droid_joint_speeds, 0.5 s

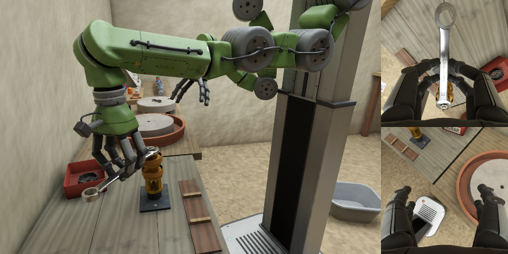R joints 31 -32 17 146 155 148 169, 328 -191 185, 46 34 -82, 50 -86 -9, 126, tips 18 -74 147, 18 74 147, -18 74 147, -18 -74 147. L joints 0 32 48 18 134 125 -91, 640 203 154, -3 3 -100, 68 -73 -5, 12, tips 18 13 144, 18 -15 145, -18 -15 145, -18 13 144. Torso joints 744. Base. Camera 671 680 425, -35 -87 -36, -93 37 -1

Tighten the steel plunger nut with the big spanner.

[0.00, -0.01, 0.04, 0.00, -0.04, 0.06, -0.03, 0.00, 0.000, 0.000, 0.000, 0.000, 0.000, 0.000, 0.000, 0.000, 0.000, 0.000, 0.000, 0.000, -0.13, 0.31, -0.29, -0.10, 0.04, -0.14, -0.46, 1.00, 0.000, 0.000, 0.000, 0.000, 0.000, 0.000, 0.000, 0.002, -0.001, 0.000, 0.001, 0.003, -0.008, 0.000, 0.000, 0.000]
